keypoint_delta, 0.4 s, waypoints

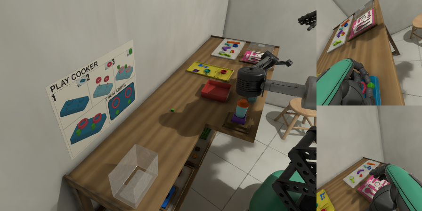R 770 343 1177, -76 64 13, 9 -10 99, 96, tips 15 -12 123, 21 106 124, 4 106 125, -13 107 122, -28 104 102. L 559 635 1066, 2 100 1, -14 1 -99, 2, tips 16 -34 106, 20 -57 108, 7 -44 63, -10 -43 56, -22 -42 51. Base. Camera 650, 0 60 80, 100 0 0

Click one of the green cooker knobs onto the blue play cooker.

R499501502501500499501500500 L500512501500499503499500494t504483490i503517488m500499499r500501500l500500500 B500500500
